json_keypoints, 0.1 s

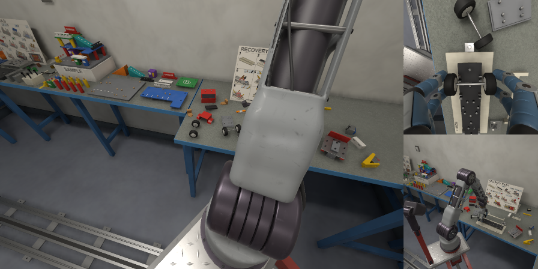R 455 -420 869, 0 0 -100, 51 -86 0, 83, tips 18 -51 147, 18 48 147, -18 48 147, -18 -51 146. Base. Camera 259 134 1400, 48 -48 -73, -71 -70 0
{"arm": {"points": [454.3, -420.2, 988.8, 428.4, -375.8, 868.7, 481.2, -464.4, 868.8], "thumb": [18.4, -50.7, 146.7], "index": [18.4, 48.5, 146.6], "middle": [-18.4, 48.3, 146.6], "ring": [-18.4, -50.7, 146.4]}, "base": [0.0, 0.0, 0.000]}

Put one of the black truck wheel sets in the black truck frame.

{"arm": {"points": [454.3, -420.2, 973.8, 432.2, -382.2, 853.7, 477.4, -458.0, 853.9], "thumb": [18.4, -32.5, 145.8], "index": [18.4, 19.7, 143.4], "middle": [-18.4, 20.0, 143.6], "ring": [-18.4, -19.3, 143.5]}}
